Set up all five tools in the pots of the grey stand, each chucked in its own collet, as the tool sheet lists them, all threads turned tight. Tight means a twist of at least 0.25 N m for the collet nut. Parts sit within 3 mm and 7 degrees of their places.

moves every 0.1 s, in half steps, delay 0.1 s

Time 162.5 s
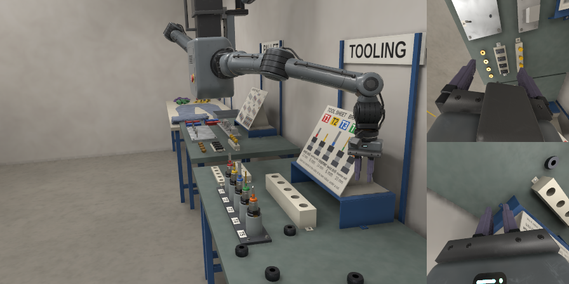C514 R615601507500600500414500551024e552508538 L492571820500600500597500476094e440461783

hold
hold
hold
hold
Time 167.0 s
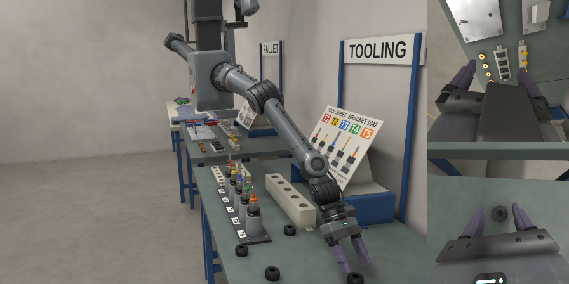C514 R590642452525579444409500459061e541534534 L492585820500600500597500476094e440475783

R500536503
R500536500
R500526500
R500514500
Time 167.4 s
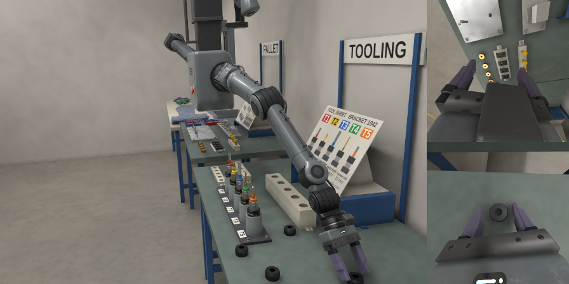C514 R590649452525579444409500459061e544540537 L492585820500600500597500476094e440475783

hold
hold
R500500500500500500460
R500502500500500500460
R500502500500500500460
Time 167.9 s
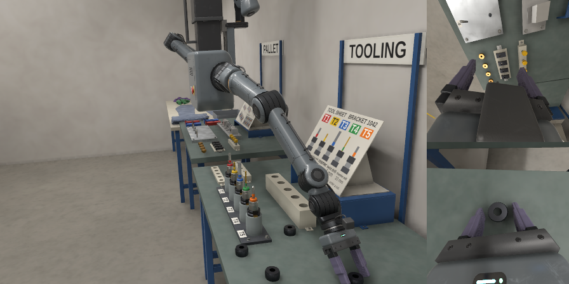C514 R590651452526578444409500459061e545543537 L492585820500600500597500476094e440475783

hold
hold
R499500498500500500460
R500500500500500500460
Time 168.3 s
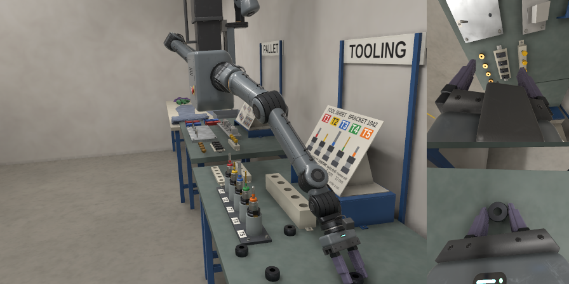C514 R590651452526578444409500459041e545543538 L492585820500600500597500476094e440475783

hold
R500500500
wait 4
R500488500
R500480500
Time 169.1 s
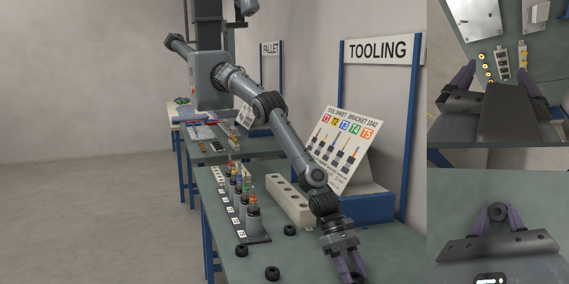C514 R590651452526579444409500459040e545543537 L492585820500600500597500476094e440475783

R500480497
R500486500
hold
R500498500
